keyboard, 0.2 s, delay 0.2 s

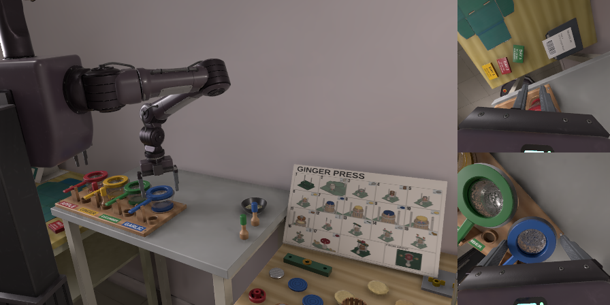R -285 551 1194, 0 100 1, 95 0 31, 110. L -673 524 1466, 0 100 0, 88 0 47, 24. Base. Camera 636, -2 33 94, 100 7 0

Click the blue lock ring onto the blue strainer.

R> r1 x40
